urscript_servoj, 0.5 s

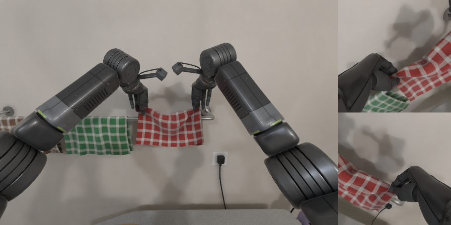R joints 101 7 -39 55 34 -93 25, 650 -104 1407, 26 1 -97, 97 4 26, 0, tips 12 56 119, 21 49 123, 3 61 126, -12 48 119, -28 54 110. L joints 108 15 -63 59 56 -84 35, 648 100 1392, 26 -1 -96, -96 5 -26, 0, tips 16 -43 124, 21 -57 126, 4 -57 125, -13 -63 121, -28 -60 109. Torso joints 386. Base. Head 0 14. Camera 88 0 1533, 97 0 -25, 0 -100 0
servoj([1.7678, 0.1184, -0.6809, 0.9518, 0.5957, -1.6224, 0.4284]) # right
rq_move(255) # right
set_thumb([0.012, 0.056, 0.119]) # right
set_index([0.021, 0.049, 0.123]) # right
set_middle([0.003, 0.061, 0.126]) # right
set_ring([-0.012, 0.048, 0.119]) # right
set_little([-0.028, 0.054, 0.110]) # right
servoj([1.8838, 0.2663, -1.1063, 1.0283, 0.9716, -1.4665, 0.6142]) # left
rq_move(255) # left
set_thumb([0.016, -0.043, 0.124]) # left
set_index([0.021, -0.057, 0.126]) # left
set_middle([0.004, -0.057, 0.125]) # left
set_ring([-0.013, -0.063, 0.121]) # left
set_little([-0.028, -0.060, 0.109]) # left
set_torso([0.386])
set_base([0.000, 0.000, 0.0000])
set_head([0.0004, 0.2500])

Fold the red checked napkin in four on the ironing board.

set_thumb([0.019, 0.080, 0.103]) # right
set_index([0.020, 0.035, 0.116]) # right
set_middle([0.004, 0.048, 0.120]) # right
servoj([1.9007, 0.2557, -1.1020, 1.0008, 0.9738, -1.4735, 0.6014]) # left
set_thumb([0.016, -0.049, 0.122]) # left
set_index([0.021, -0.052, 0.124]) # left
set_middle([0.004, -0.055, 0.125]) # left
set_little([-0.027, -0.060, 0.109]) # left
set_base([0.000, 0.000, -0.0002])
